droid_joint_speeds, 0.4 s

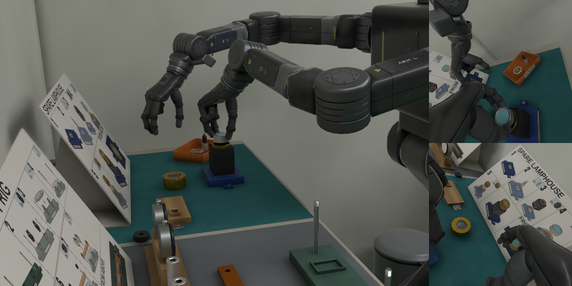R joints 95 47 -97 82 -93 49 -172, 604 -230 121, 0 -1 -100, 87 49 0, 66, tips 14 7 124, 24 87 125, 7 87 125, -10 40 66, -21 39 60. L joints 80 10 -77 89 64 -66 23, 481 -117 121, 0 0 -100, -57 82 0, 31, tips 14 -23 124, 23 -68 125, 6 -70 125, -10 -43 56, -22 -42 51. Torso joints 302. Base. Camera 746 1104 471, -19 -94 -29, -98 21 -4

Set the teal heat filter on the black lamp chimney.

[0.00, 0.00, 0.00, 0.00, 0.00, 0.00, 0.00, 0.32, 0.000, 0.000, 0.000, 0.000, 0.000, 0.000, 0.000, 0.000, 0.000, 0.000, 0.000, 0.000, 0.000, 0.000, 0.000, -0.04, 0.01, -0.02, 0.00, -0.03, 0.03, -0.01, 0.83, 0.000, 0.000, 0.000, 0.000, 0.003, -0.002, 0.000, 0.000, 0.000, 0.000, 0.000, 0.000, 0.000, 0.000, 0.000, 0.000, 0.000, 0.000, 0.000]
